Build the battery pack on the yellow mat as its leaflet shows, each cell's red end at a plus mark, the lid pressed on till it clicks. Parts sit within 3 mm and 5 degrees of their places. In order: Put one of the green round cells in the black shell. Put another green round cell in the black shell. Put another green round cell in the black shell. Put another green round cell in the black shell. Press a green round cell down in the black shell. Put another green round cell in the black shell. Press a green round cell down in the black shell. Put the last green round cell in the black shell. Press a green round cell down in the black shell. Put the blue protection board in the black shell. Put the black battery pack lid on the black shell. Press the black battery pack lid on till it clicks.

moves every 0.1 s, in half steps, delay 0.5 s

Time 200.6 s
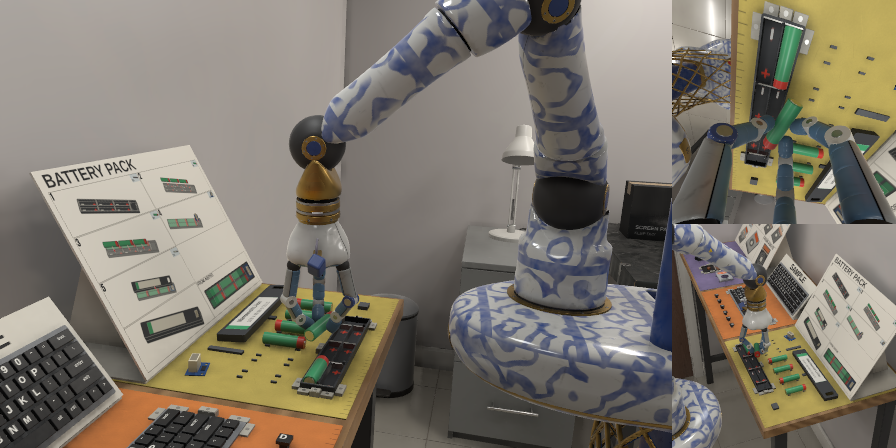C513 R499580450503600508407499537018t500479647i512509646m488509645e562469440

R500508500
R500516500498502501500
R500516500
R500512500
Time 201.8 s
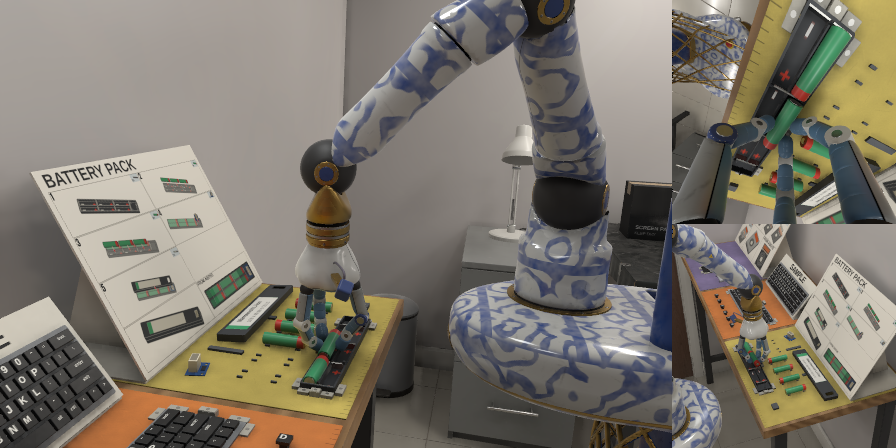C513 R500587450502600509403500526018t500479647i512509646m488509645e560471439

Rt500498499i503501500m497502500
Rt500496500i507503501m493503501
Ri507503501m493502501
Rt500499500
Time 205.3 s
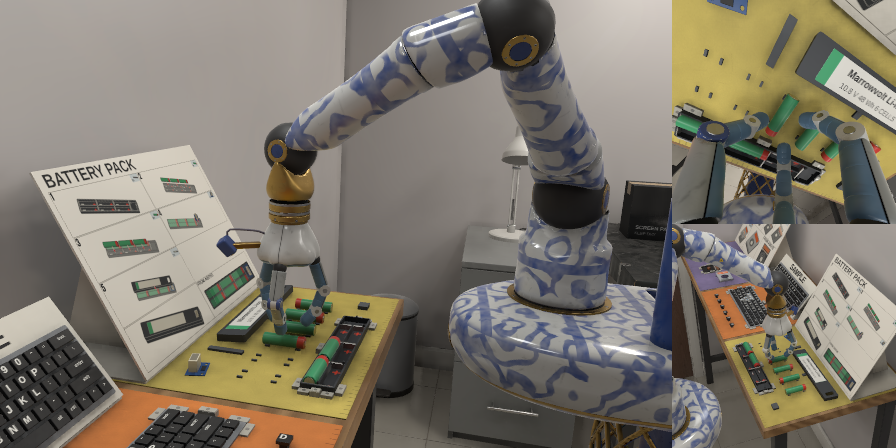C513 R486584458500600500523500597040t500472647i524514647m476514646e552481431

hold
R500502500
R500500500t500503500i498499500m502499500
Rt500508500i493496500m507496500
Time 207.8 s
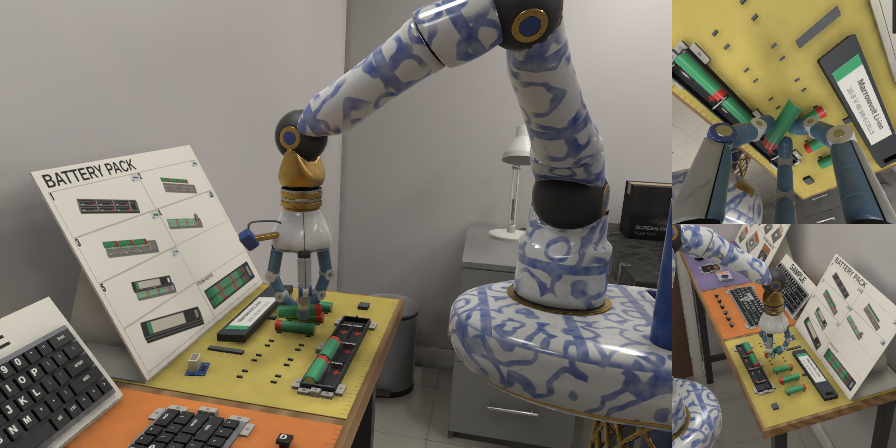C513 R493578461503600501467500594019t500479647i513509645m486510646e557471440

R517522510503462497500
R507516502502482499500
R502506499
R502500501500500500500
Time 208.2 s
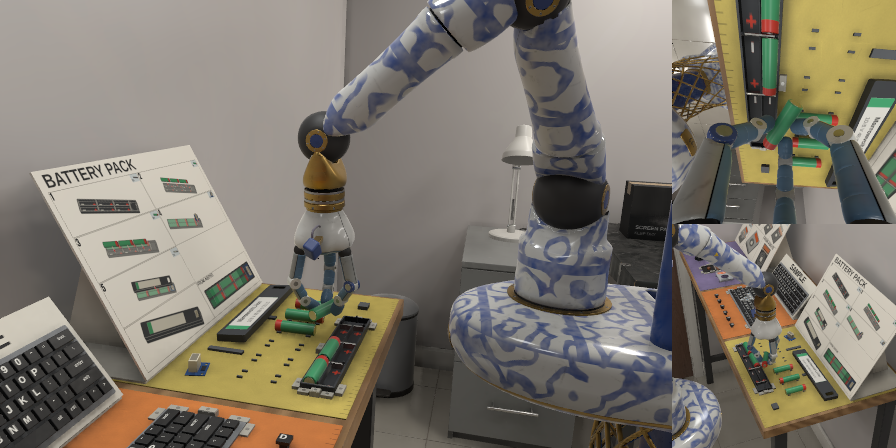C513 R501580465503600507413500549019t500479647i513509645m486510646e562465447

hold
R500500500
R500506500502500499500
R500514500504502499500
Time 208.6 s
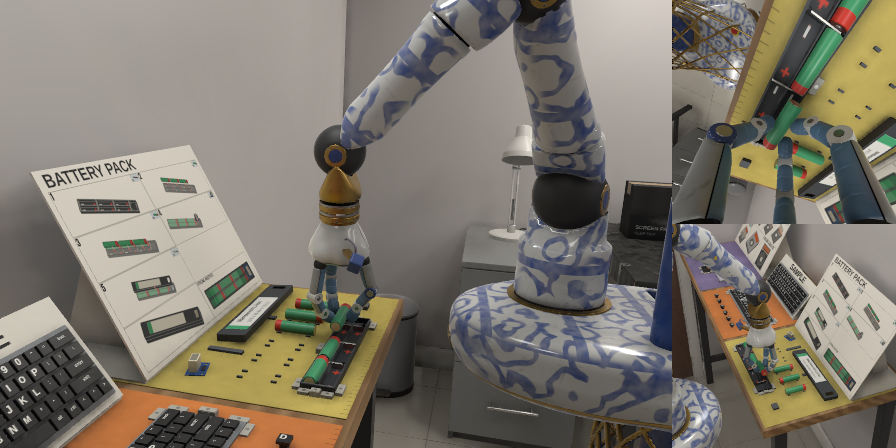C513 R505583466502600509403500525019t500479647i513509645m486510646e561465448

R500516500
R500514500
R500508500
R499504498
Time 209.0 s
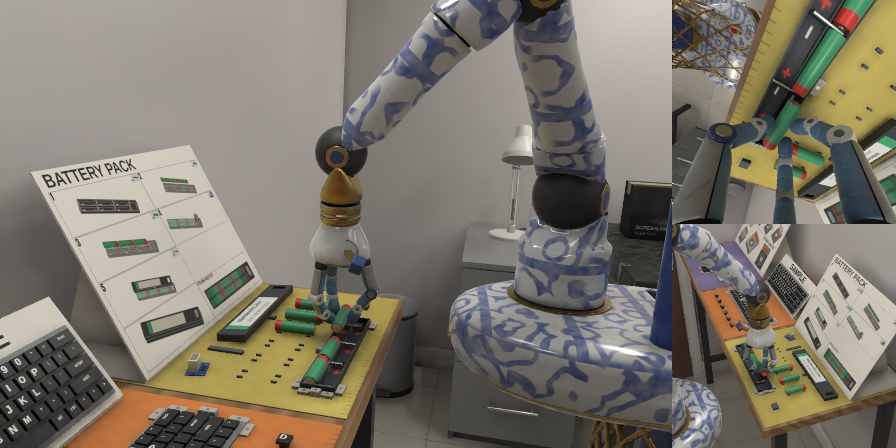C513 R505584467502599510403500525019t500479647i513509645m486510646e561465448

R498502494
R498500494t500504498i499498499
Rt500501500i500499500m500499500
Rt500499500i501500500m499500500
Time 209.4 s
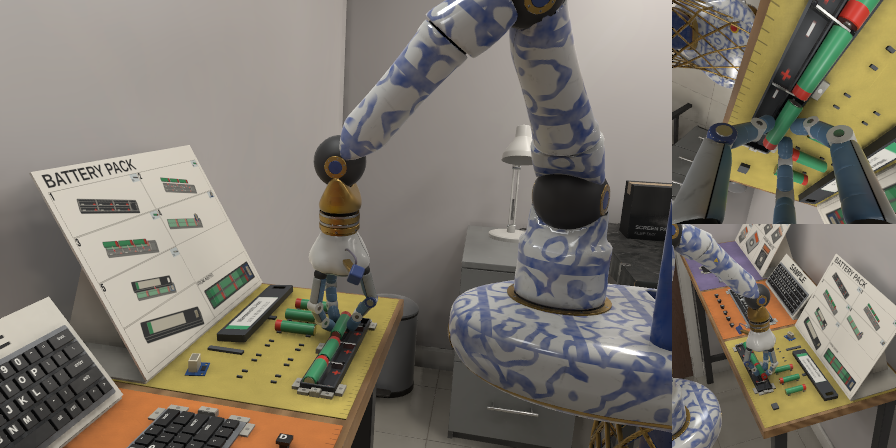C513 R505587467503599511403500526019t500479647i513509645m486510646e559467446

Rt500499500i501501500m499501500
Rt500498500i502501500m498501500
Rt500498500i503501500m497502500
Rt500496500i506502501m494502501
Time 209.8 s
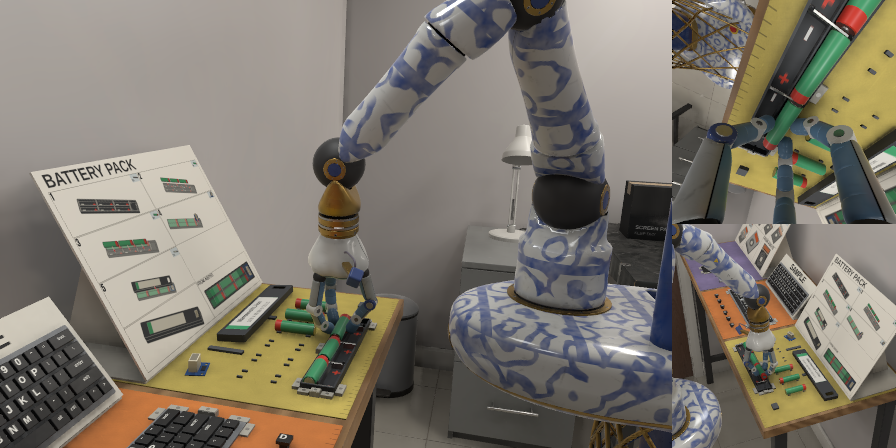C513 R505587466503599511403500526020t500479647i513510645m486510646e559467446

Ri506502501
Rt500499499i505502501m495501500
hold
Ri502501501
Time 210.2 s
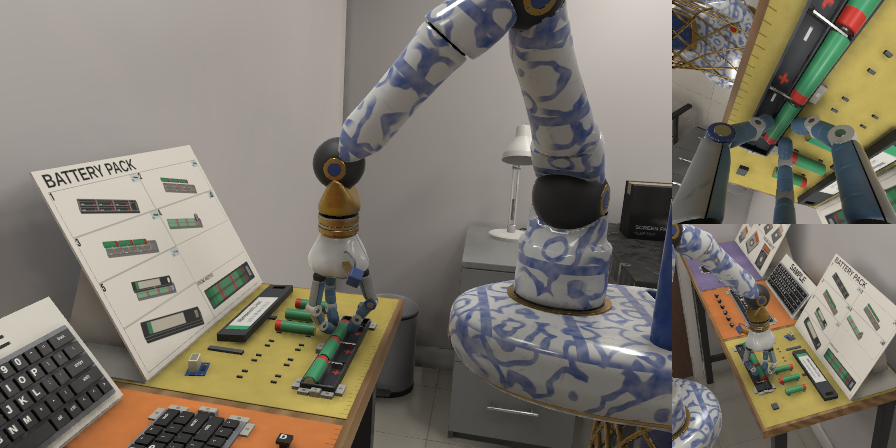C513 R505587466503599511403500526024t500477647i515511645m484511646e559467446

Rm499500500
hold
Rm500500501
hold
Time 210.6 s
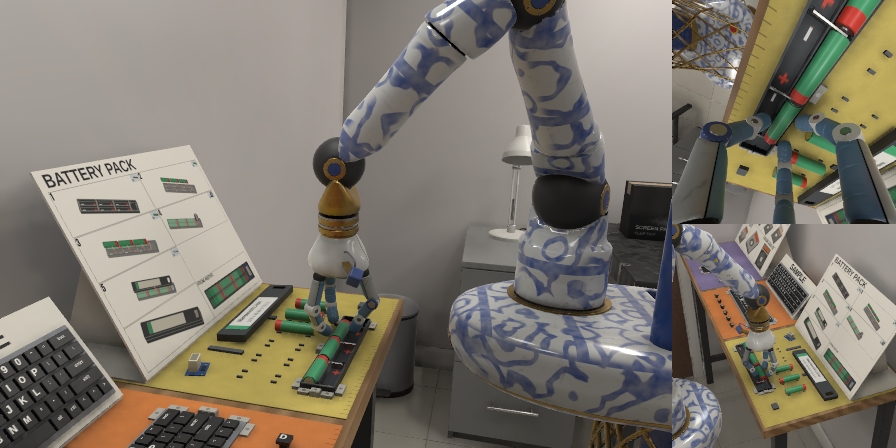C513 R505587466503599511403500526033t500475646i521513646m479513646e559467446

R500496500
R500482500
R500466500500498500500t500497501i503501500m498501500
R496464499498488501500
R490472501498474501500t500498500
R480482504498450499500t500499500
R472490504496428499500e491494526
R466494506494412500500e484496530
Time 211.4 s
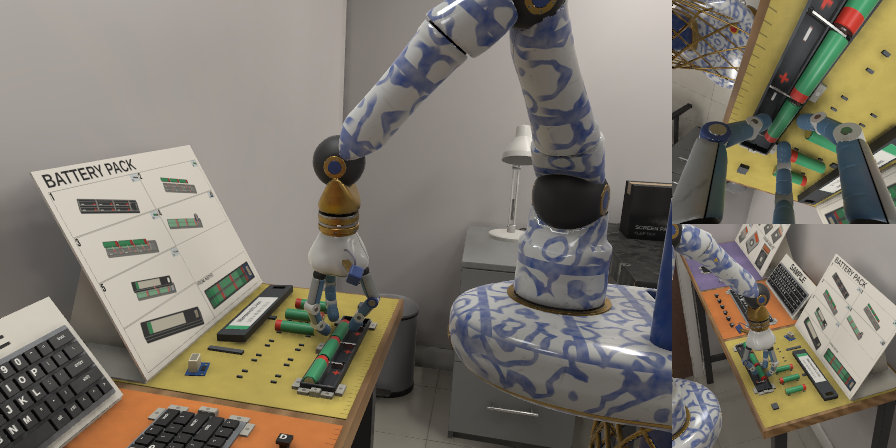C513 R505585466503599511403500526034t500475646i521513647m478513647e561466447

R462496507493406498500e476500534
R462500507494404495500e470504534
R462504507494402495500e467508530
R462506507494404495500e464510527
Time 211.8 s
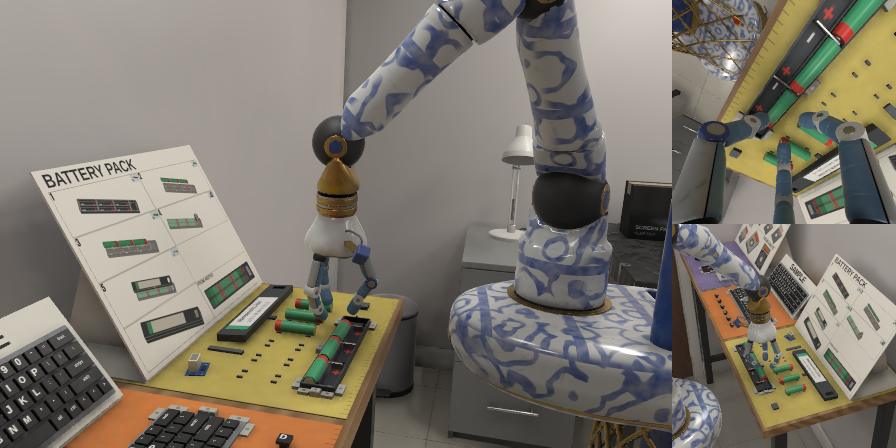C513 R502579466500600509400500499039t500472647i524514647m476514647e562463452

R464510506495412497500e463514523
R474516503497436497500
R484520501498460499500
R494514500500480500500
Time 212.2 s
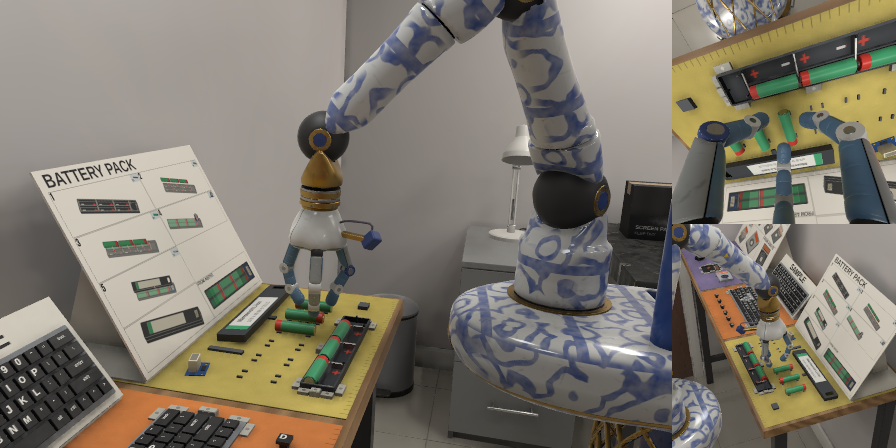C513 R493579467498600504424501435040t500472647i524514647m476514647e556464459

hold
hold
hold
R501512502500500500500
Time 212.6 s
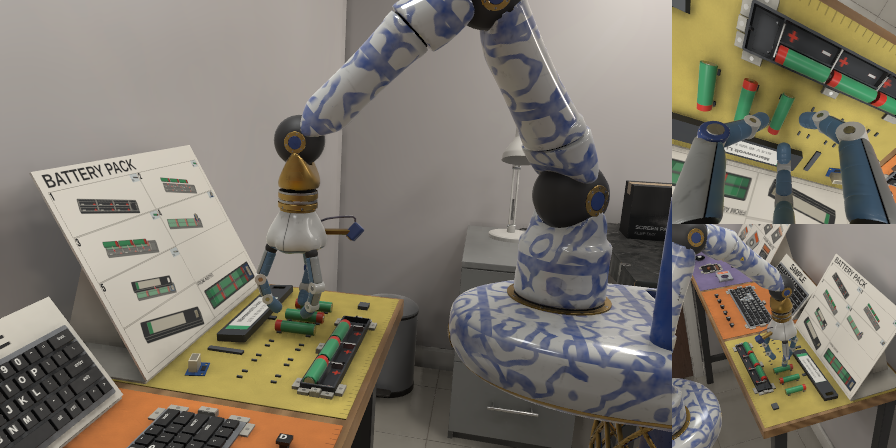C513 R487582468500600500470500404040t500472647i524514647m476514647e549467462

R501522504500498500500
R501528504
R501526502t500502500i498499500m502499500
R502518499t500504498i495497498m505497498
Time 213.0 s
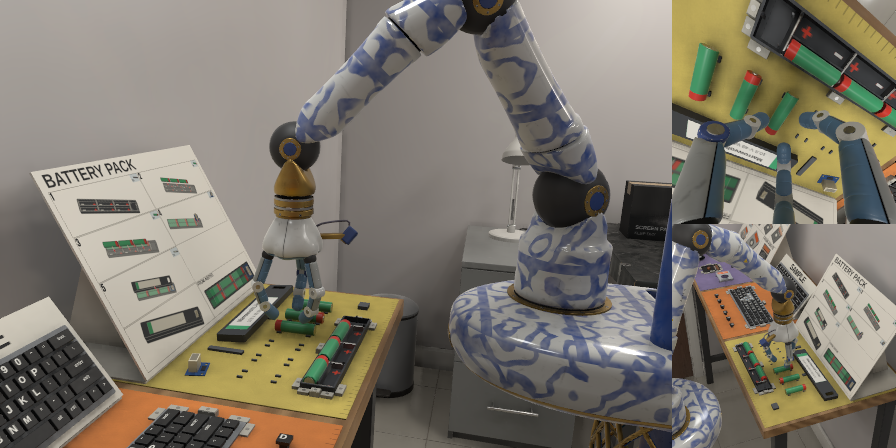C513 R487583468500600500476500403040t500472647i524514647m476514647e548468462

R500510500t500502500i498499500m502499500
R500504500
hold
Rt500502500i498499500m502499500
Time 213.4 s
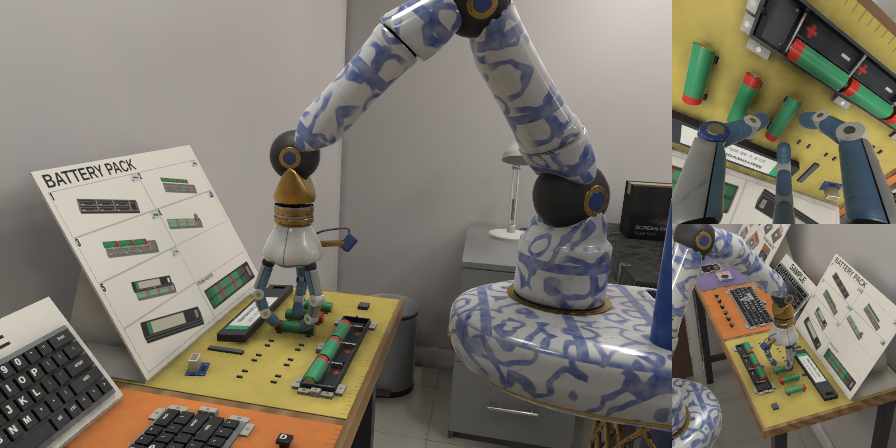C513 R487588469500600500477500403040t500472647i524514647m476514647e545470462

Rt500508500i493496500m507496500
Rt500507500i494497500m505497500
Rt500504499i495497498m505497498
Rt500504498i496497497m505497497
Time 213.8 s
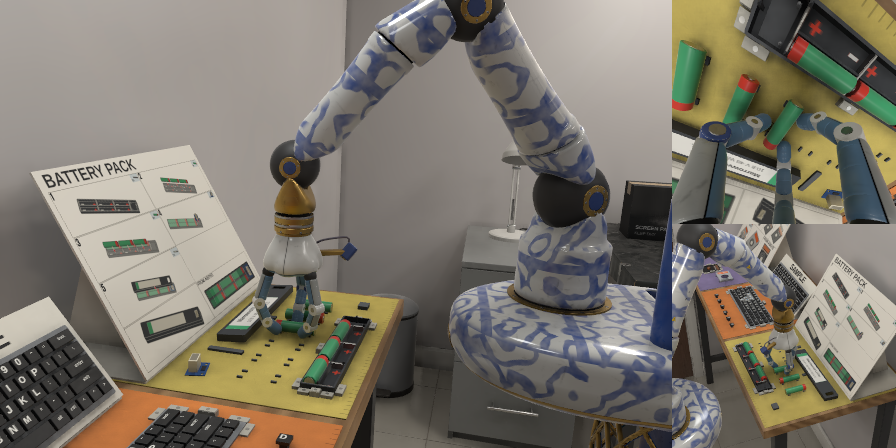C513 R487590469500600500477500403035t500474647i522513647m478512647e545470462

Rt500506497i495495497m507495497
Rt500507498i496496499m504496499
hold
Rt500506498i498497499m501496499
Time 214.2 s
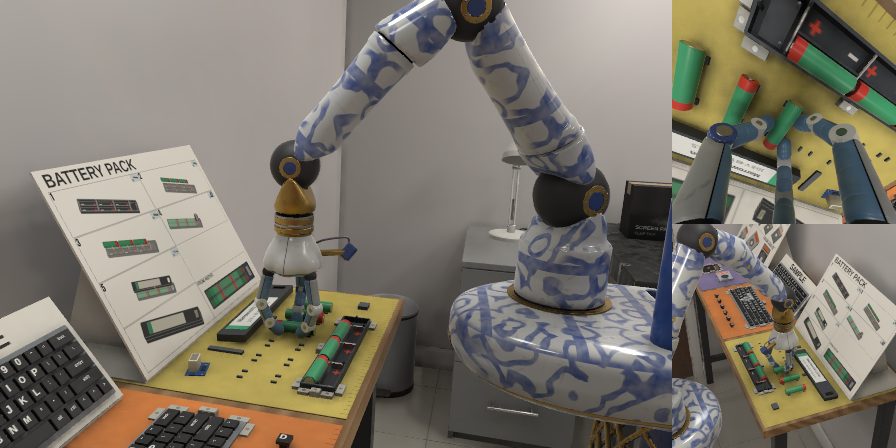C513 R487590469500600500477500403025t500479647i517511647m483510647e545470462

R500496500
R500478500
R502458499500502500500i499496499m501495499
R503454495498506501500
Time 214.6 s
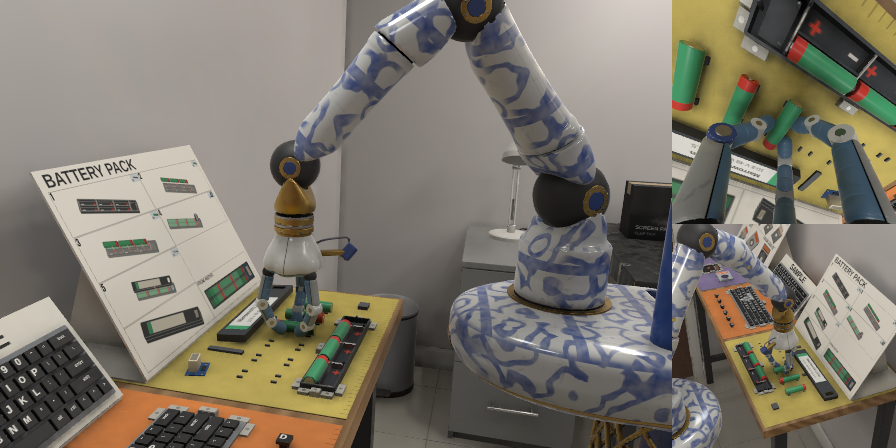C513 R487590469500600500477500403021t500479647i515510646m486510646e545470462

R506460486497516503500
R515470465496544507500
R525480443493570512500
R531490428494586516500t500507497i500495499m500496499
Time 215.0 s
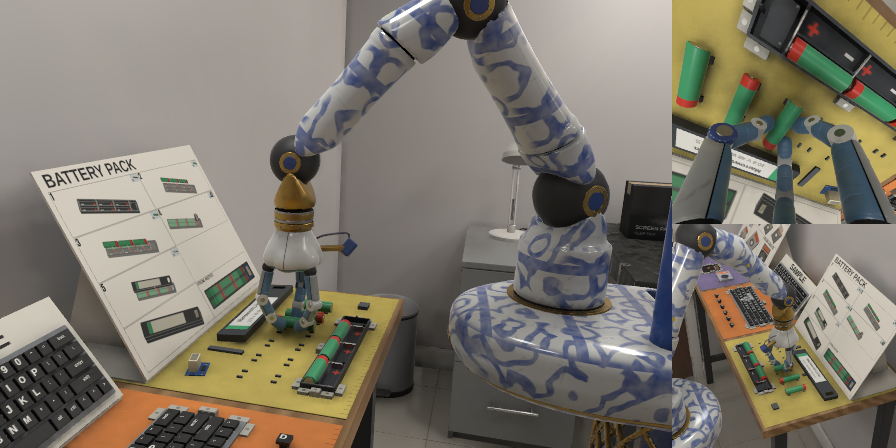C513 R487585469500600500476500403021t500479647i515510646m486509646e547468463

R534496424495594518500e562486449
R535498419497596520500
R536500417501596518500
R535504419505596517500
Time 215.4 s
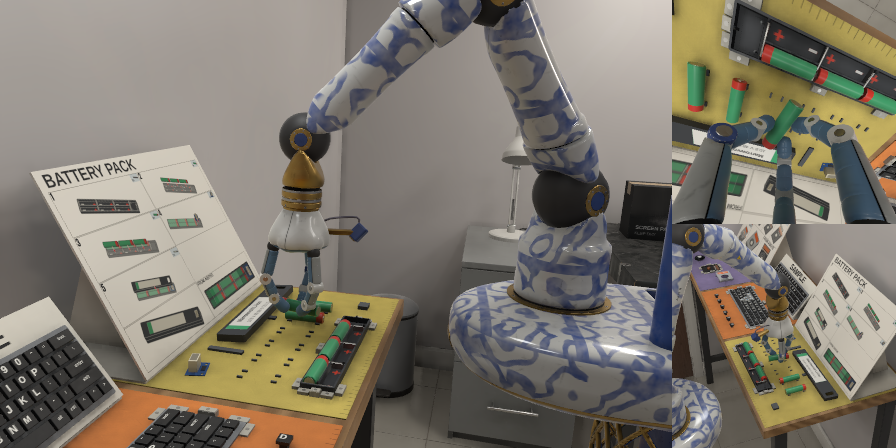C513 R490579461494600498448495415021t500479647i515510646m486509646e556464461

R532510422507590517500
R522516439508568512500
R514520461507544508500
R508514483503522503500
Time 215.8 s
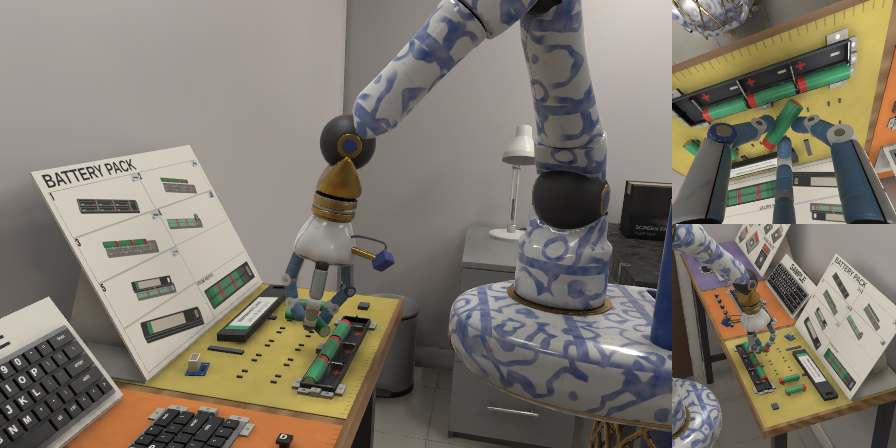C513 R497578445481598506407484468021t500479647i515509646m486509646e569463447

R503504495501506502500
R500500500
hold
hold
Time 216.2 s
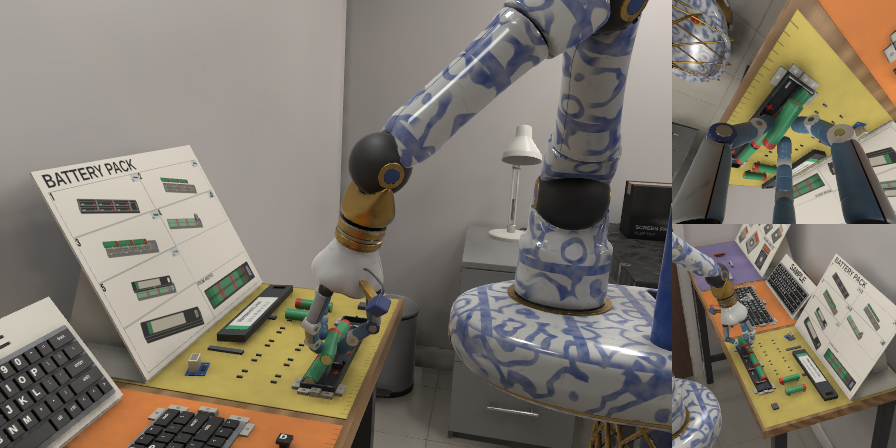C513 R501581432479595522405475516021t500479647i515509646m486509646e578471428

R502506499498500501500
R502514499498502499500
R499516498
R499514498
R500508500
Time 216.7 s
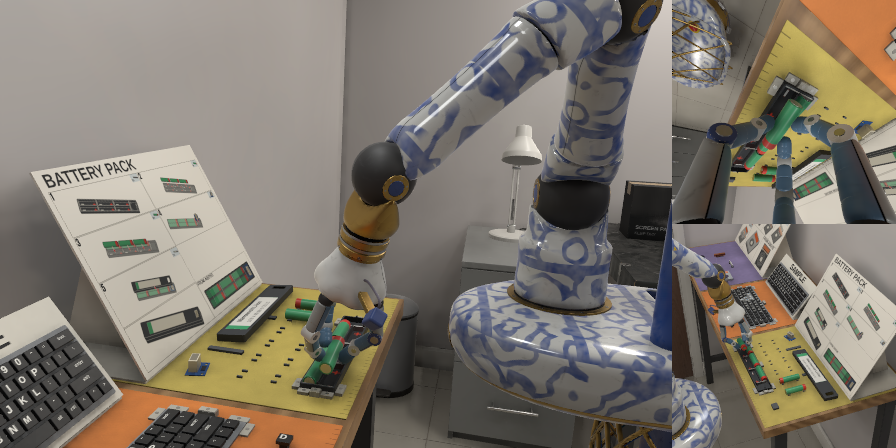C513 R502582432479595523405474519021t500479647i515509646m486509646e579472426

R499504498
R499502496
R501500496t500505498i500497500m500497500
Rt500502499i500499500m500499500
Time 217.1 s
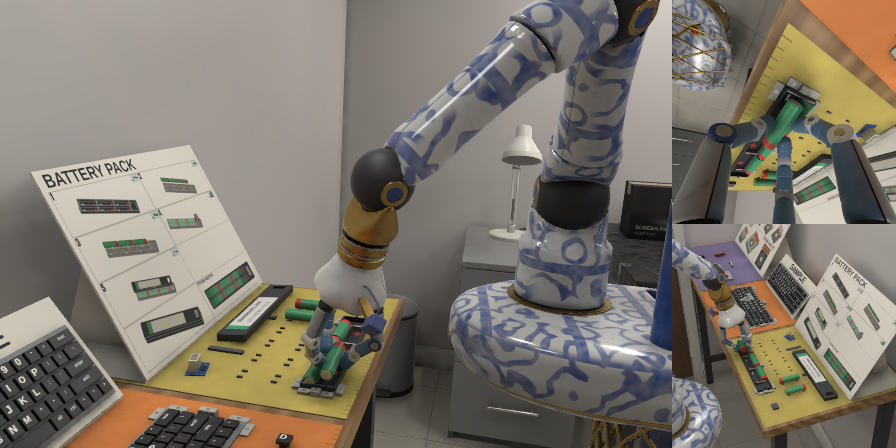C513 R502585431479595522405475520021t500479647i515509646m486509646e577474425

R499500498t500499500i501500500m499500500
Rt500499500i502500500m499501500
Rt500498500i503501500m498501500
Rt500498500i504501500m498501500
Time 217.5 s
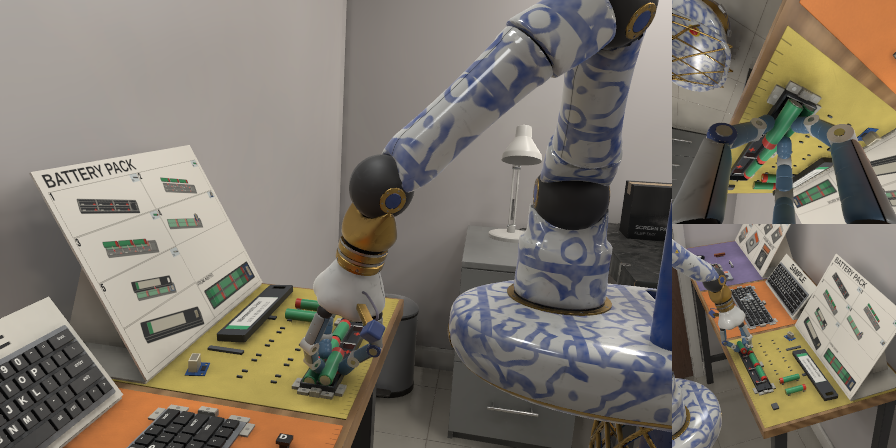C513 R502586431479595522405475520021t500479647i515509646m486509646e577474425

Rt500496500i505503501m496502500
Rt500497500i505503501
Ri505503501
hold
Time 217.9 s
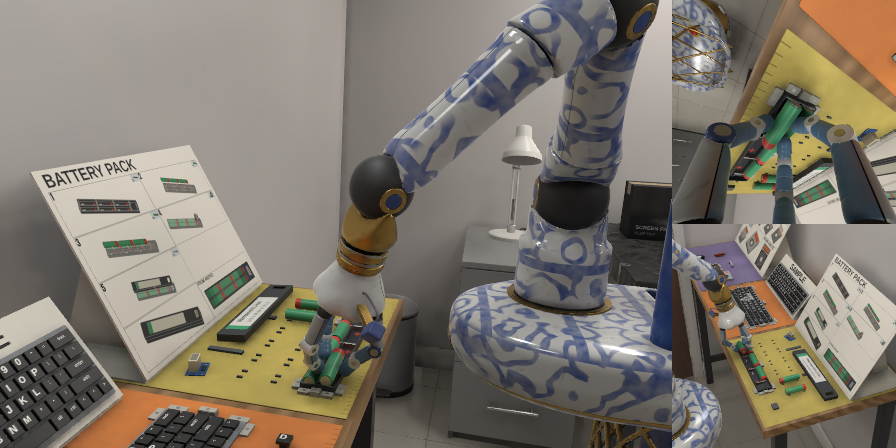C513 R502586430479595522405475520023t500477647i515510646m484510646e577474425

Ri504503501
Ri504502501
Ri504502501
hold
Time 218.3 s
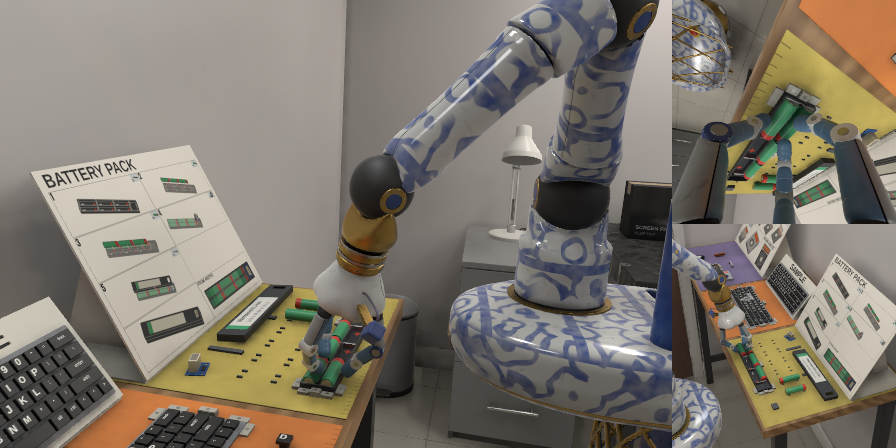C513 R502586430479595522405475520031t500473647i519511646m481512646e577474425

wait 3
R500498500
R500482500
R499466502500502500500t500498500i505503502m497502500
R496468516498512499500i502501500m496502500e509492508
R493480533495528497500e493498504
R485488563492554494500t500500499
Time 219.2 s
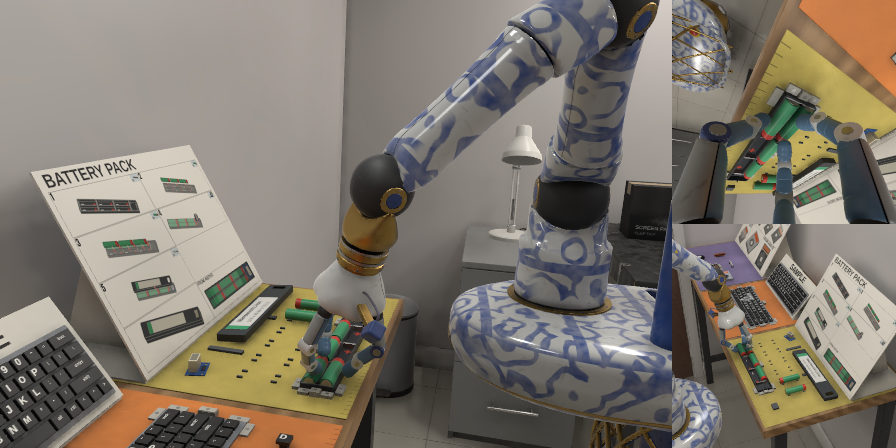C513 R502586430479595522405475520033t500473647i521513646m480512646e577474425

R480490589488576493500
R478494602484588494500m499500500
R477498609482592497500
R478500611483592499500
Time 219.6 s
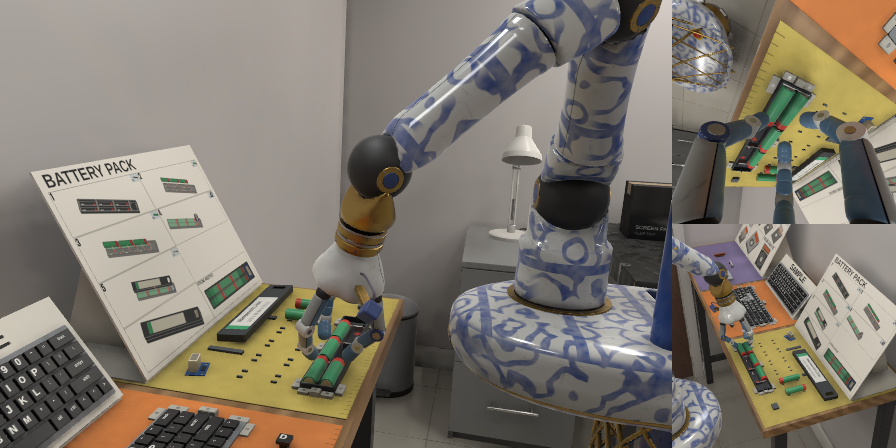C513 R501580434482596522408476530039t500472647i525514647m477514646e578472427

R480502610482592503500e434512530
R481504607483590505500e439514532
R483510601486584508500
R485516579490566507500
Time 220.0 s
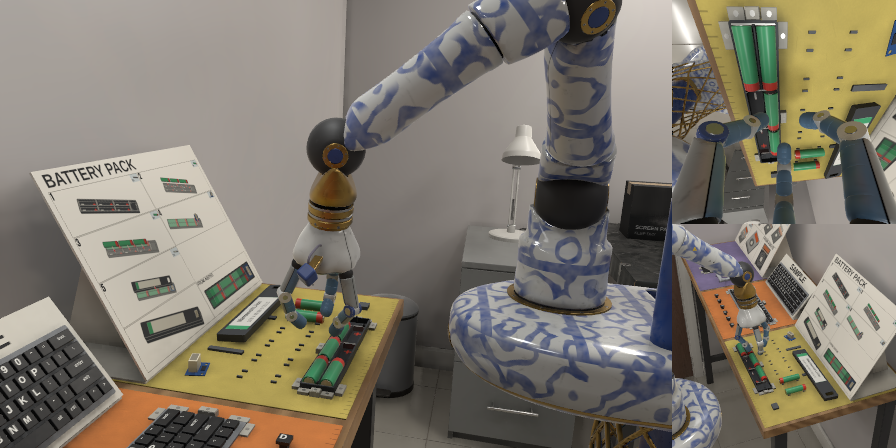C513 R497579454499599517442486580040t500472646i525514646m476514646e566473431

R492518550495542506500
R497512524499520502500
hold
R500500500
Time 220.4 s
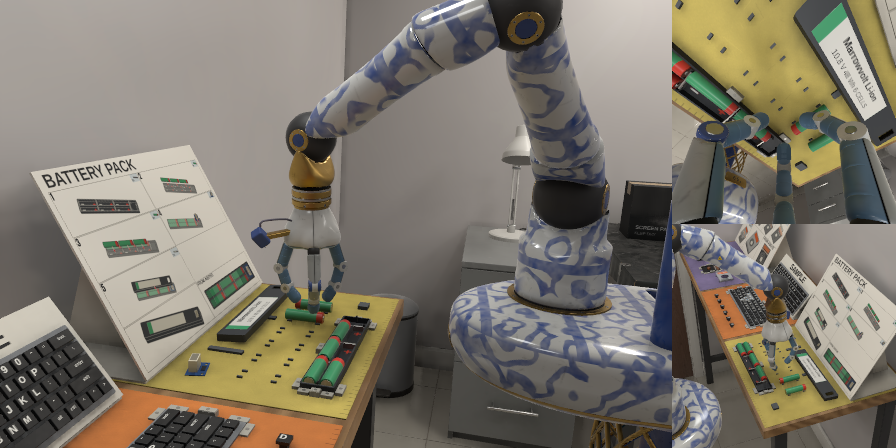C513 R493580476502600503505497600040t500472646i525514646m476514646e552475439

hold
R500502500
R502512501
R502524501
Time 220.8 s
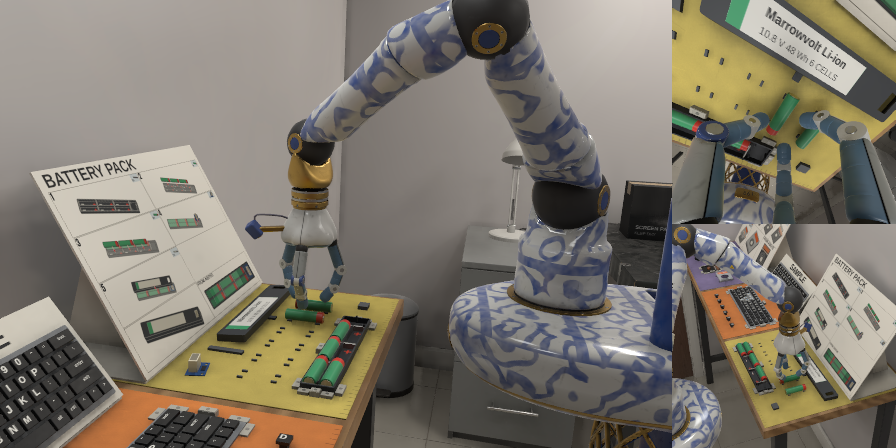C513 R492583483501600500524500597040t500472646i525514646m476514646e547477441

R500528500500498500500
R500526500t500502500i498499500m502499500
R500518500m503498499
R500510500t500504499i495497498m506497498
R500504500t500500501i500499500m501500500
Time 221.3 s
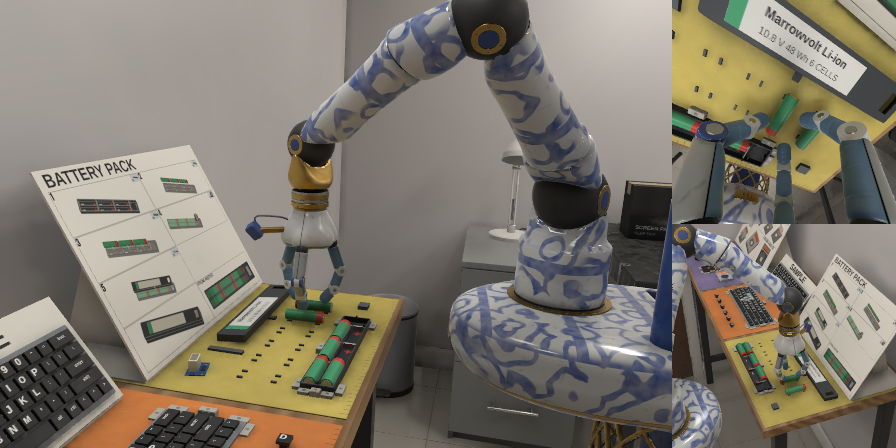C513 R492584483500600500524500597040t500472646i525514646m476514646e546478441

Rt500503499i496498499m503498499
Rt500500501i501500501m498501501
Rt500505500i496498501m503498501
Rt500510500i492495501m508496501
